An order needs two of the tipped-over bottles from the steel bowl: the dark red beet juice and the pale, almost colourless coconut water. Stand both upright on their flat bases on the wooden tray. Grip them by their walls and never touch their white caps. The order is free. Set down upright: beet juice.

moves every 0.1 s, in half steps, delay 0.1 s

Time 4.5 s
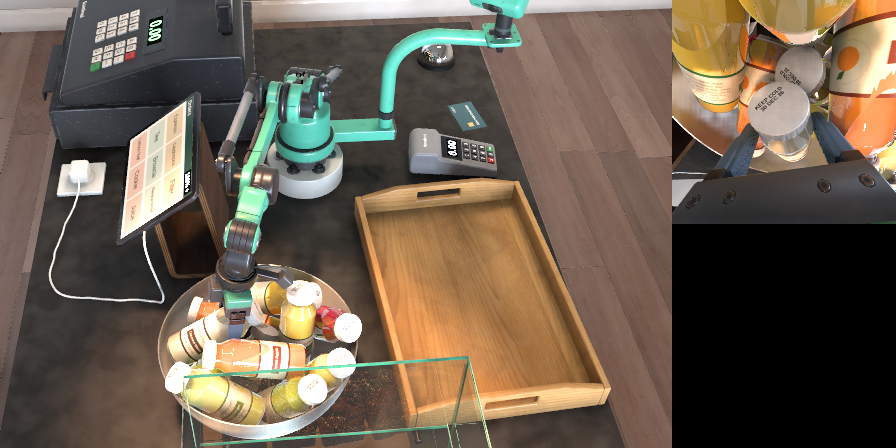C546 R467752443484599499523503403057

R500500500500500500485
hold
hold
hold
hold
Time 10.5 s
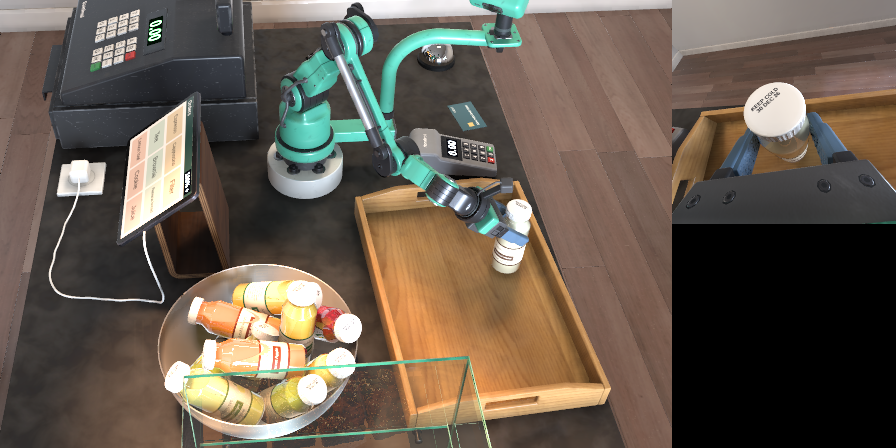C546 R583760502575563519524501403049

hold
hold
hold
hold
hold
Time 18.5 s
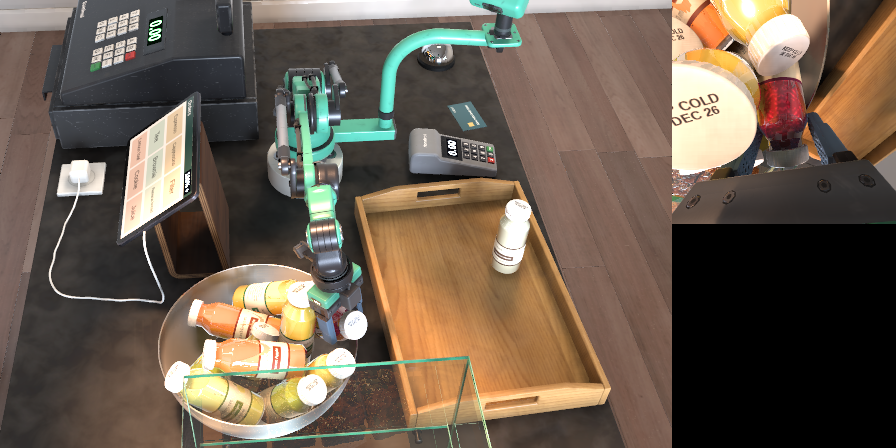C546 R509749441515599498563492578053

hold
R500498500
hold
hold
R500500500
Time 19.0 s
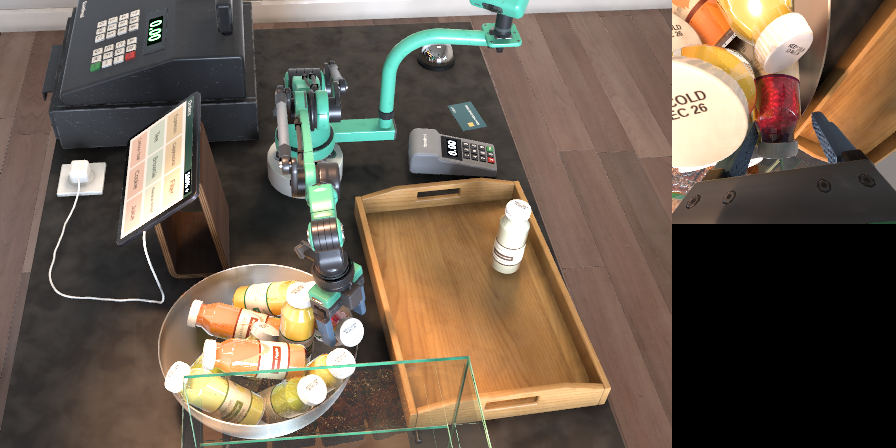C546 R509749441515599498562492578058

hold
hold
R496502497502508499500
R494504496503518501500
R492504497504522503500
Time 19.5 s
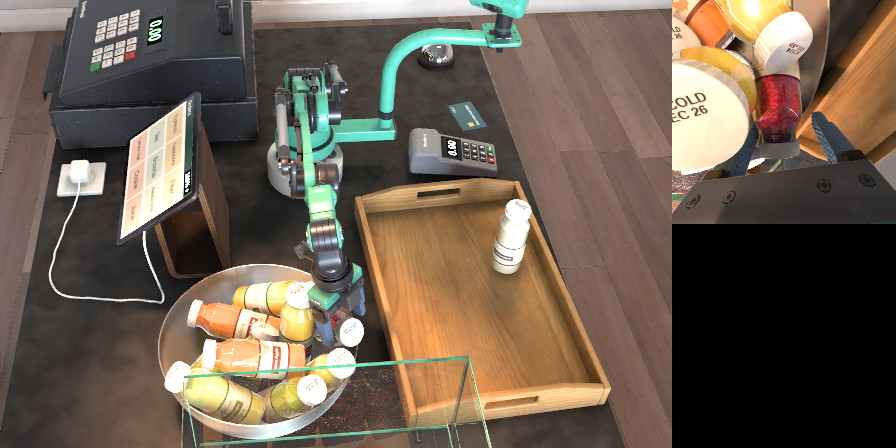C546 R509750441515599498567491574058

R493506499504518503497
R494510501504510500500
R494512505505500497500
R495512507506494495500
R497512508507492492500
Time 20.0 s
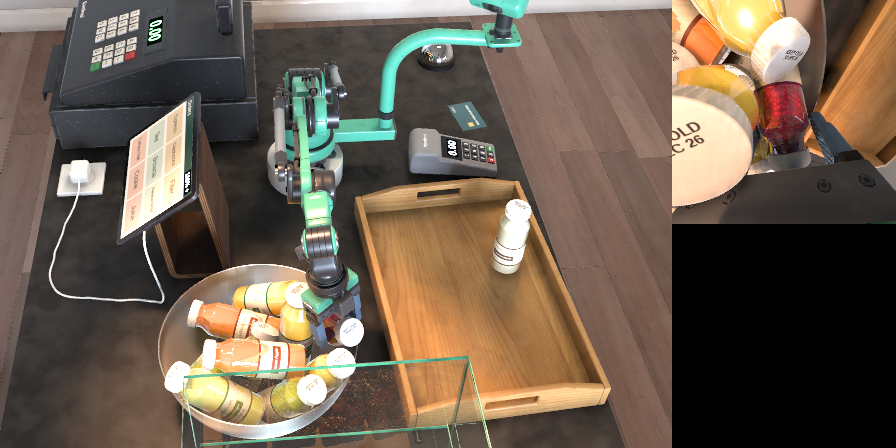C546 R507752441515599501572488568055

R498510505505492491500
R499506503503494492500
R499504503
hold
hold
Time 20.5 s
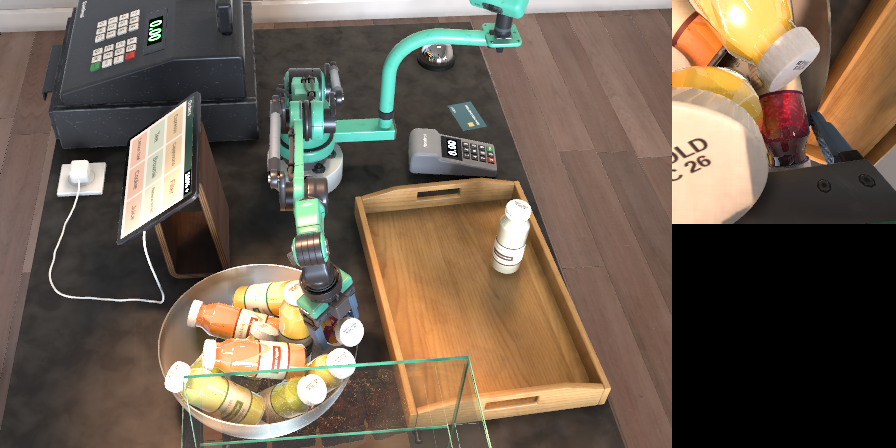C546 R507754443520598505568482571055

R499502498500500500487
hold
hold
hold
hold
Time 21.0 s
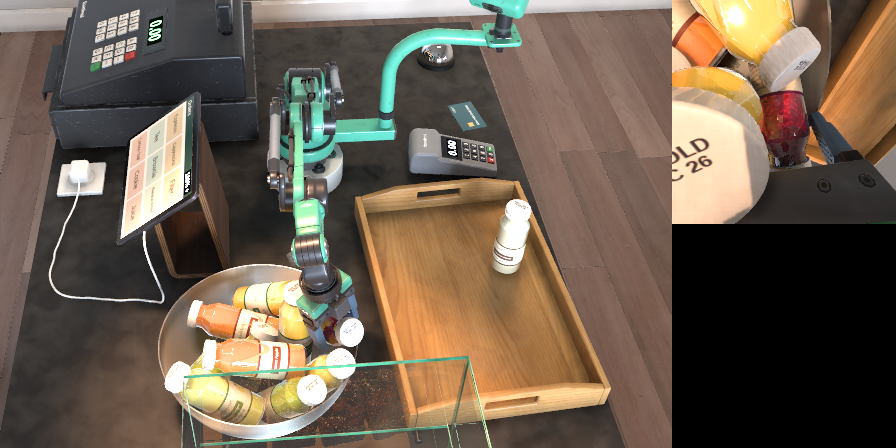C546 R507754442520598505568482571050

hold
hold
hold
R504496498496500497490
R505490497492502497500
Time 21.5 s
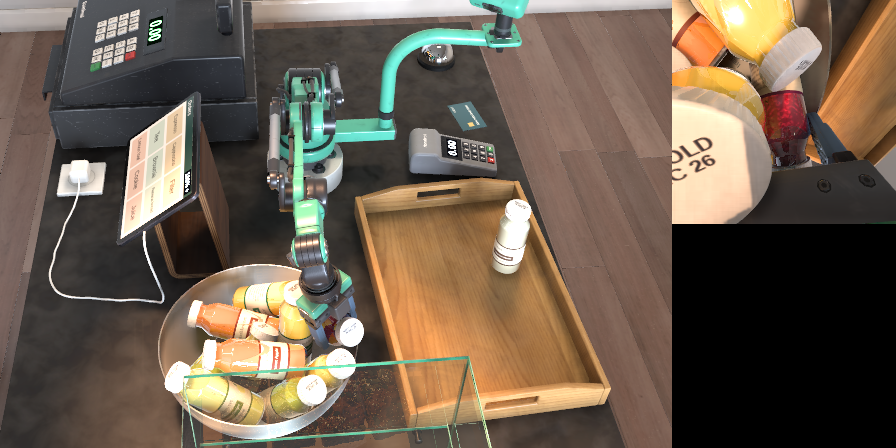C546 R507754442521598505568482571049

R509482496487502495500
R514474493484500495500
R514470493482500495500
R513470494481502494500
R513468494481504494500
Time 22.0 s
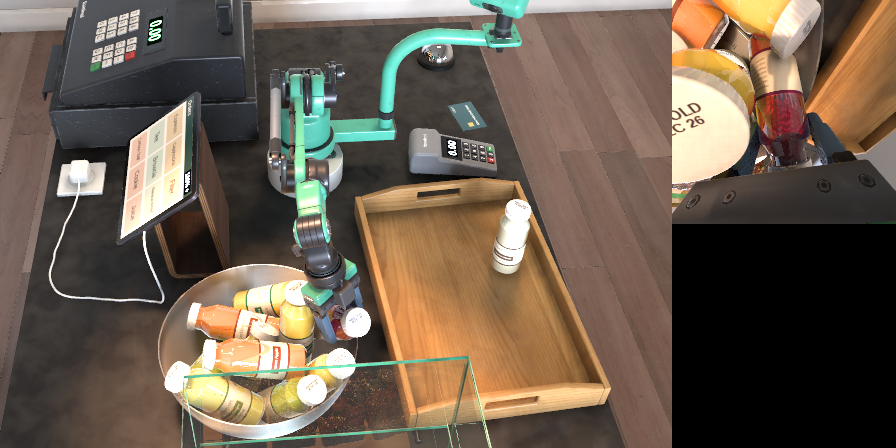C546 R510748441525596491568489573048

R513466491481502494500
R513466491481502494500
R514464493481502494500
R514462493481502494500
R515458490480504492500
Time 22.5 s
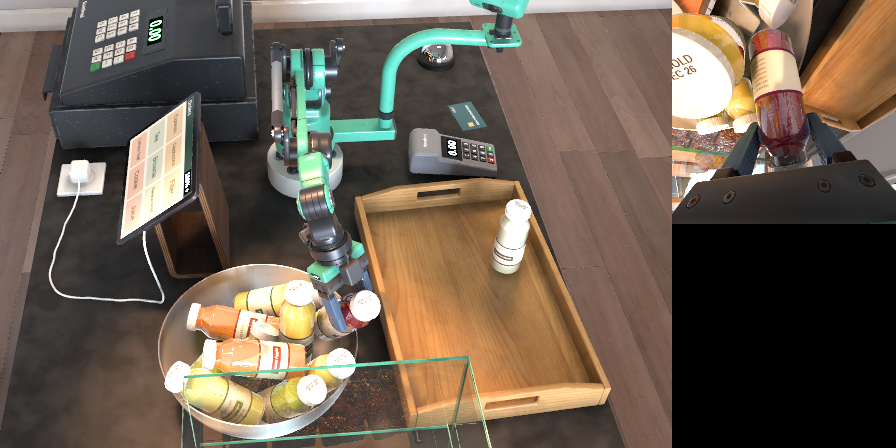C546 R513739439530591473569499572048

R517454489479504490500
R520452490477504489500
R524446490476504487500
R526442489477506489500
R525442492478506491500
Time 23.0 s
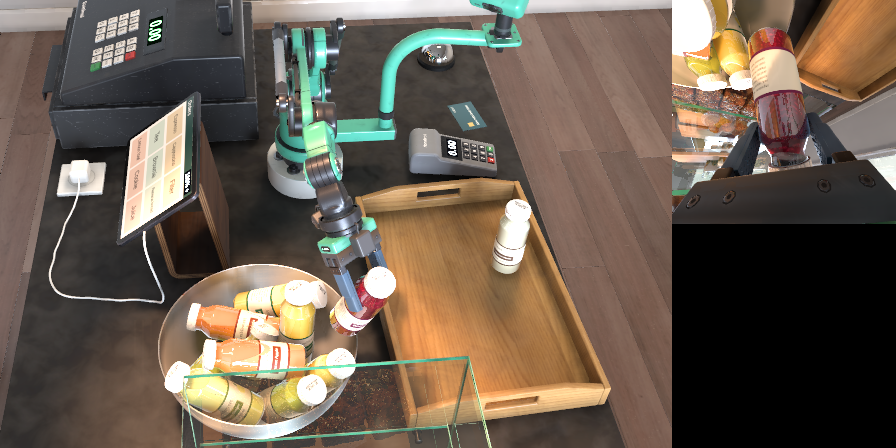C546 R519724435537579451573508568048

R525452497480504492500
R521466498486504494500
R515480499492502497500
hold
R503498501
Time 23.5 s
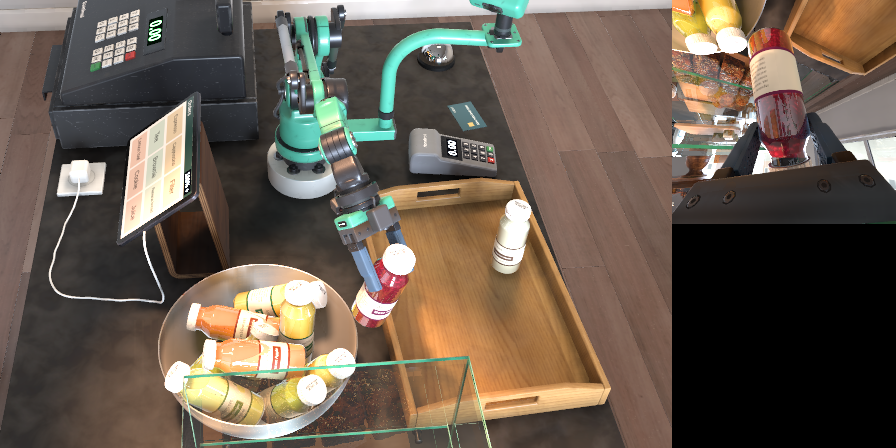C546 R524716435539571442575513565048

hold
hold
R513510509499500498500
R534520519498498496500
R555530531497494495500
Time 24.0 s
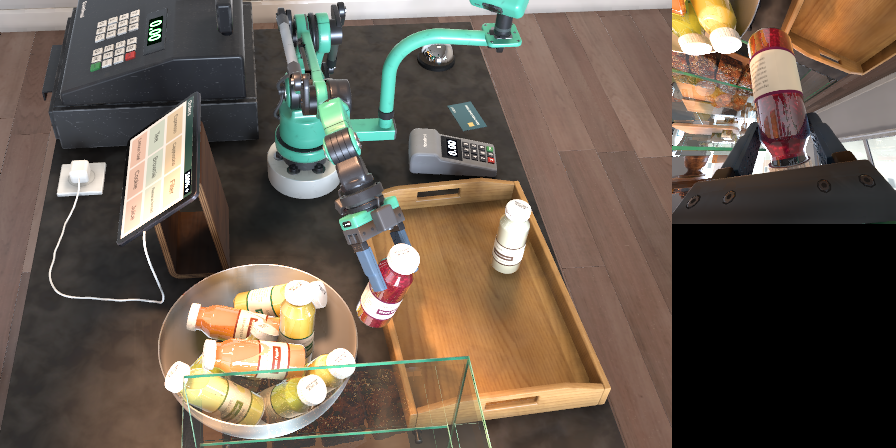C546 R527717436540571441575512565048

R573536540496490493500
R579536543496490493500
R580536545498490492500
R581534547498488492500
R583534546498488492500
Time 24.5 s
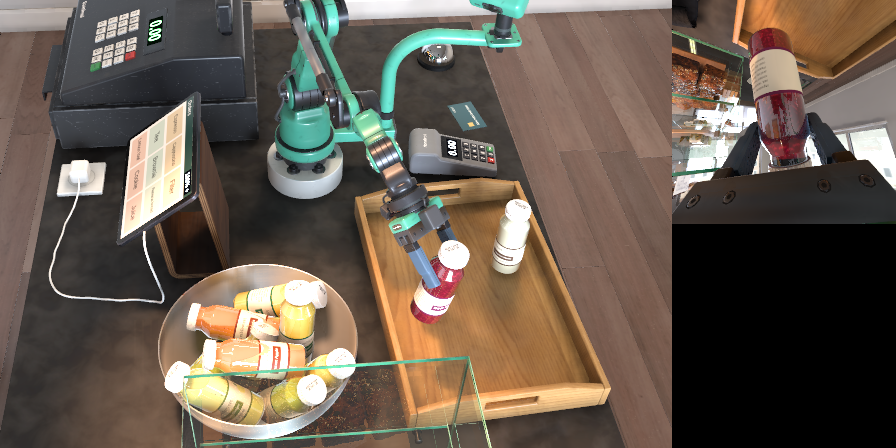C546 R549728449551565444569509572048

R580532545498488492500
R580532545498486492500
R581534547500486491500
R580534545499488489500
R580536545499488489500
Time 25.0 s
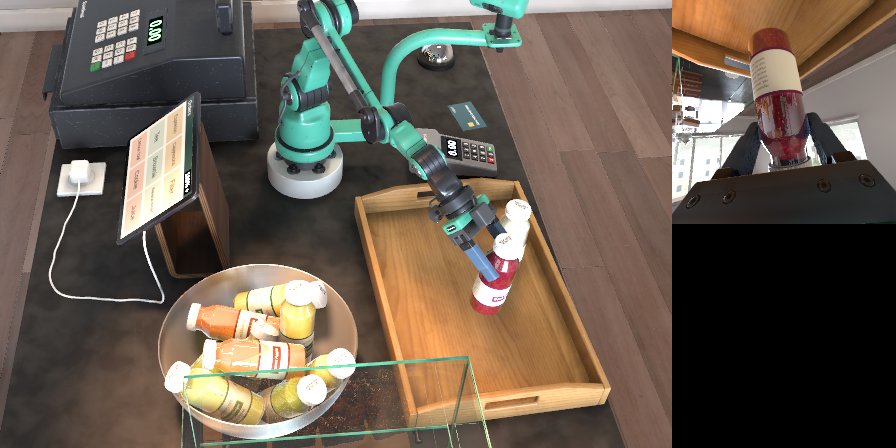C546 R572738461563559450560504580048

R577538542500490491500
R568550538500492491500
R553560530499494489500
R529554517501498493500
R507542505
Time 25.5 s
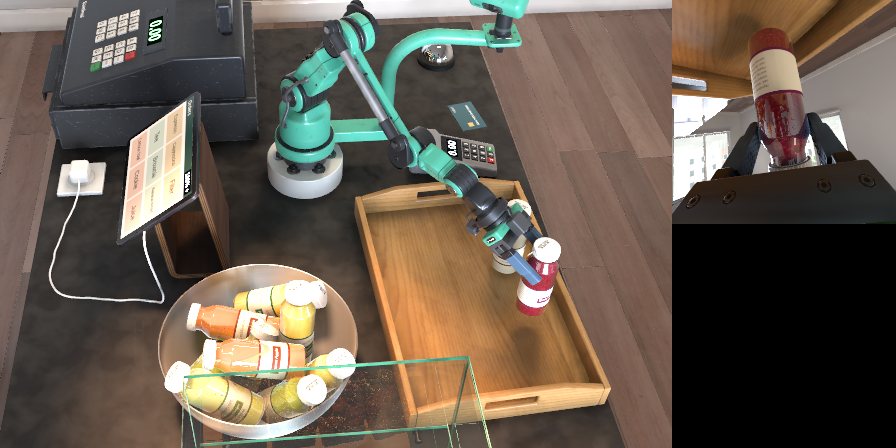C546 R588751470571554454555499583048

R500528500
R499516498
hold
R498500501
hold
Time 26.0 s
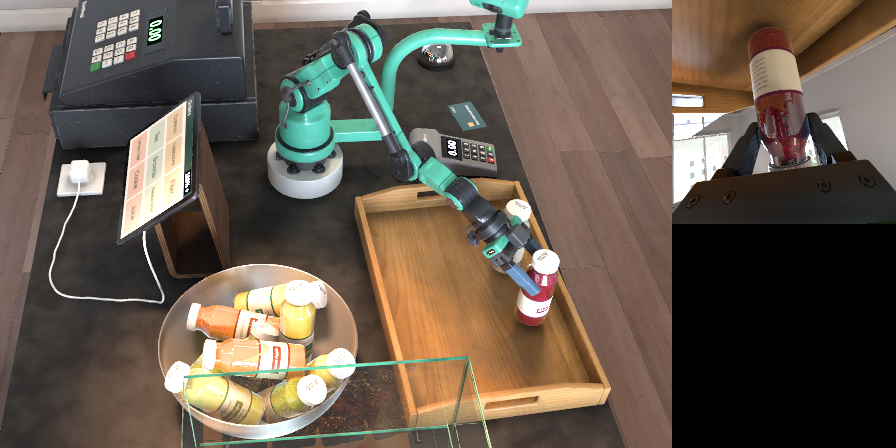C546 R588757470571554454555499583048

hold
hold
R500504500499500498500
R500508500
R500510500
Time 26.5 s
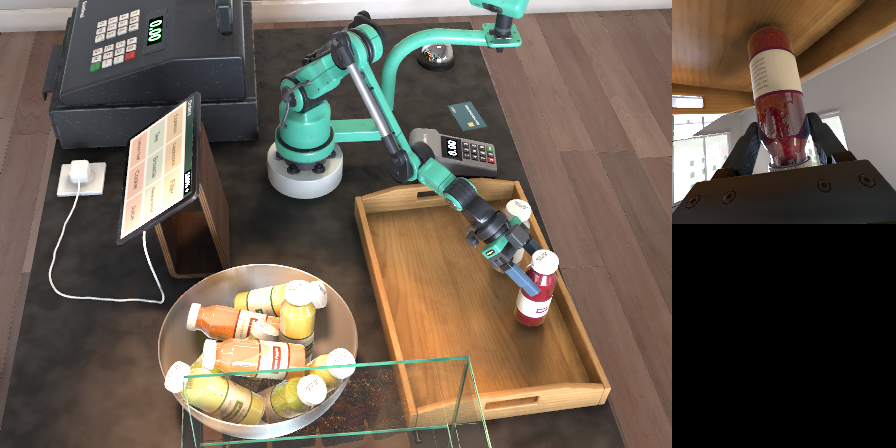C546 R588758470571553454555499583048

R500510500
R498510501
R498510501
R500500500
hold
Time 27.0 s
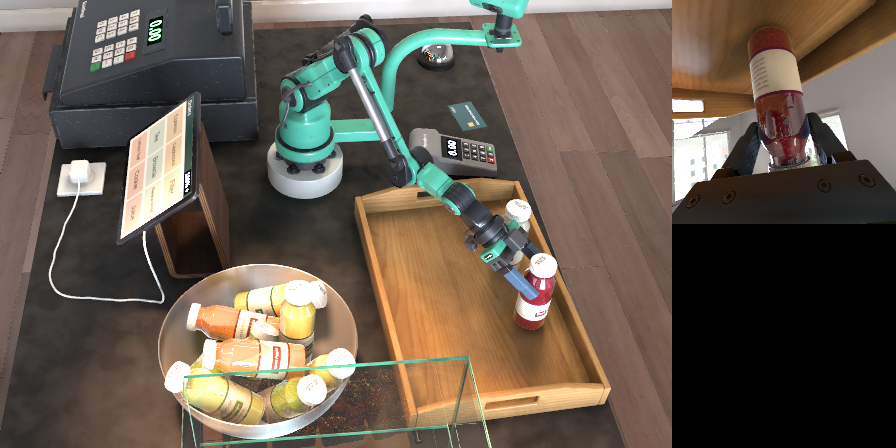C546 R588759471571553454555499583048

hold
hold
hold
hold
R500500500500500500524
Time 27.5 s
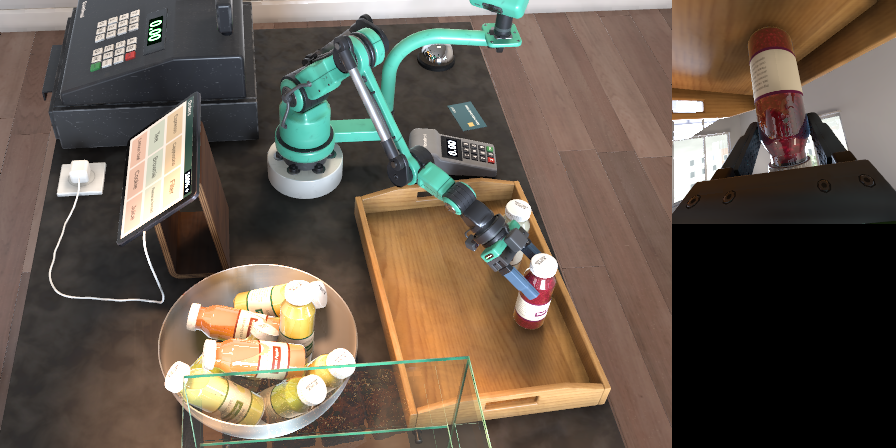C546 R588759470571553454555499583048

hold
hold
hold
hold
hold
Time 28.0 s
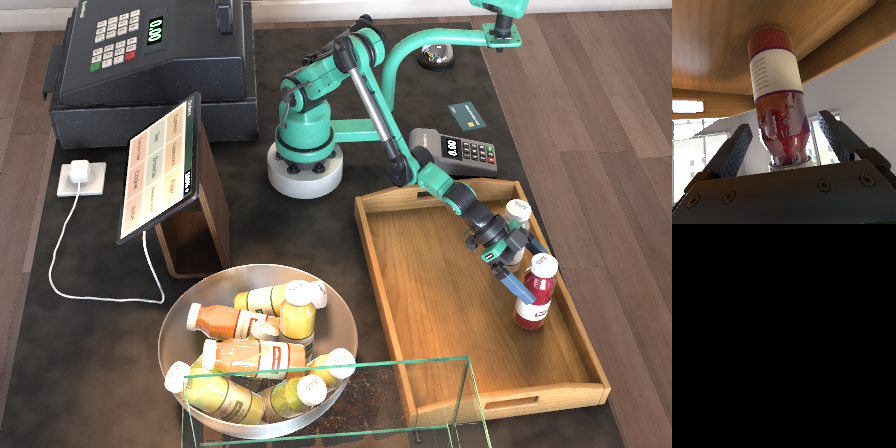C546 R588759470571553454555499583072

hold
hold
R489492505
R478484513
R467476523
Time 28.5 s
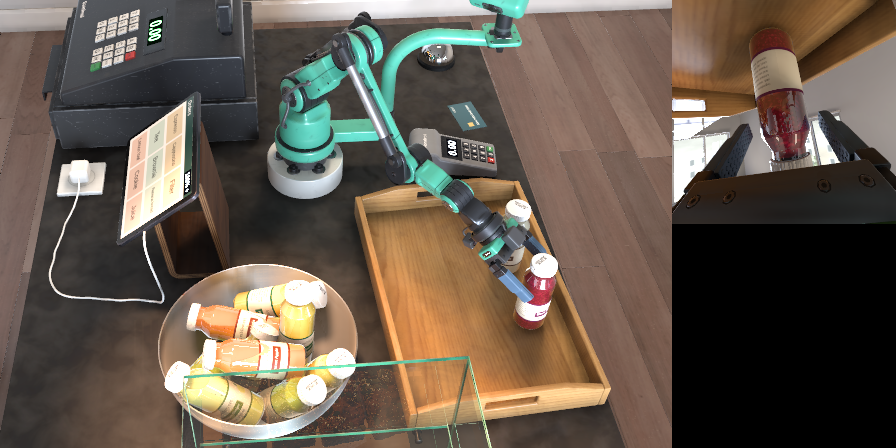C546 R585757472571553454555499583072

R460466527
R458452528
R463442525
R473430518
R483420511
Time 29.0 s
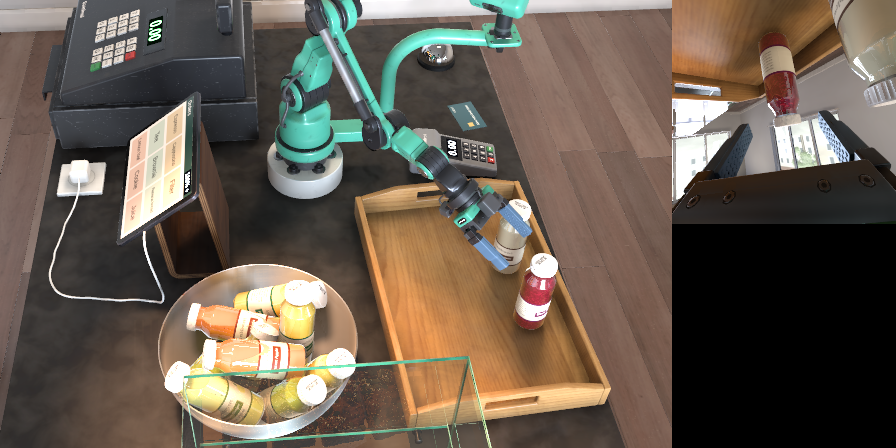C546 R575743479571553454555499583072

R488428508
R492444506
R496470502
hold
R500498500
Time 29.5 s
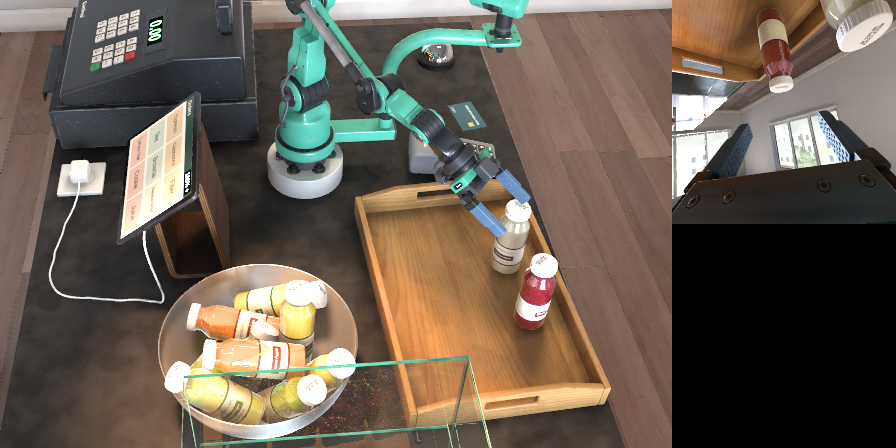C546 R573731480571553454555499583072

hold
hold
hold
hold
hold
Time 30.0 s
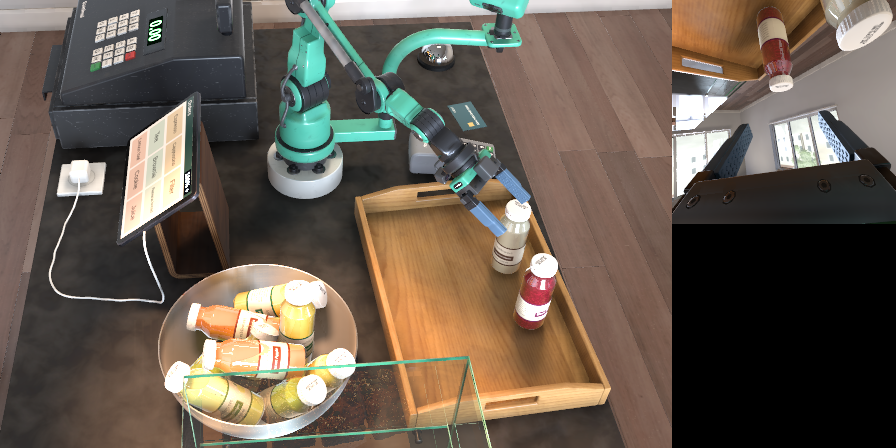C546 R573731480571553454555499583072

hold
hold
hold
hold
hold
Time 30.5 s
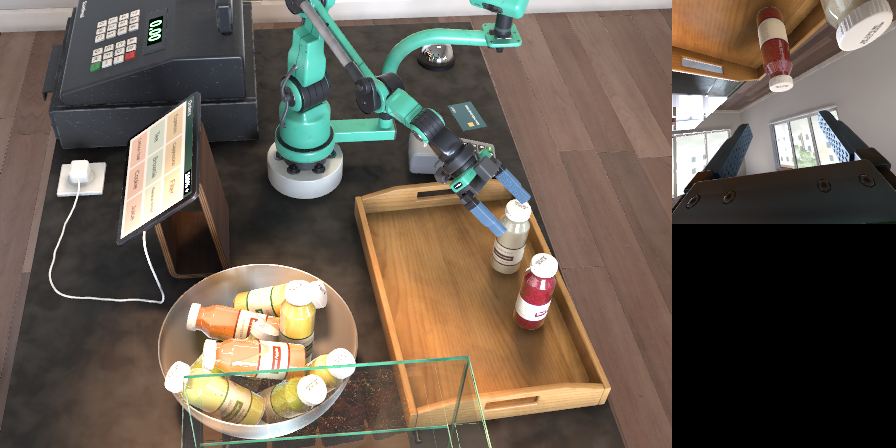C546 R573731480571553454555499583072

hold
hold
hold
hold
hold
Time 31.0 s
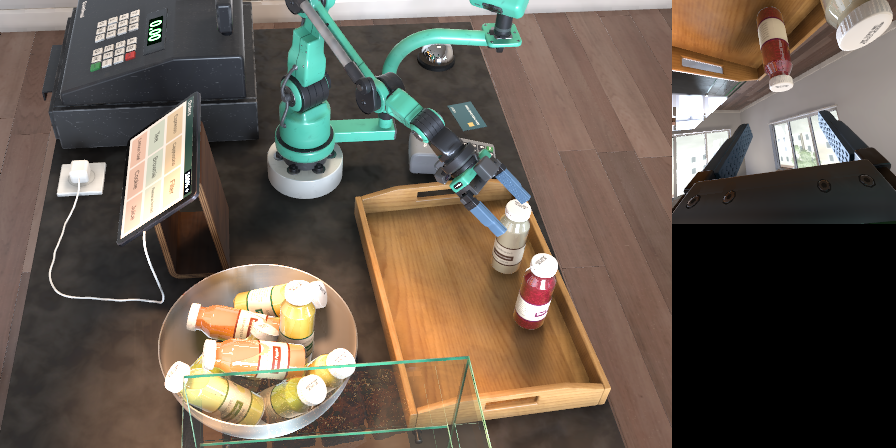C546 R573731480571553454555499583072

done
